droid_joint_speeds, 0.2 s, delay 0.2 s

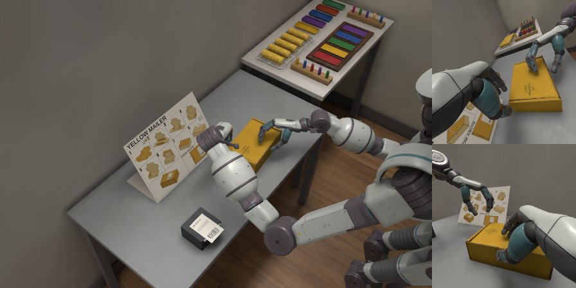R joints 29 18 -20 114 34 -44 27, 677 3 93, 23 66 -72, 93 7 36, 45, tips 21 25 153, 30 91 154, 6 91 154. L joints 59 25 -16 86 69 -83 -40, 790 162 149, 1 -21 -98, -47 86 -19, 41, tips 22 -26 153, 30 -87 155, 6 -88 155. Torso joints 485. Base. Camera 62 1144 1528, 42 -52 -75, -78 -62 0

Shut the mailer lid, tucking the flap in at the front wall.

[0.00, 0.00, 0.00, 0.00, 0.00, 0.01, 0.00, 0.63, 0.000, 0.000, 0.000, 0.000, 0.000, 0.000, 0.000, 0.000, 0.000, -0.81, 0.27, 0.53, 0.69, 0.04, 0.66, 0.11, 0.76, 0.000, -0.006, 0.000, 0.000, 0.005, 0.000, 0.000, 0.006, 0.000, 0.001, 0.000, 0.000, 0.00]
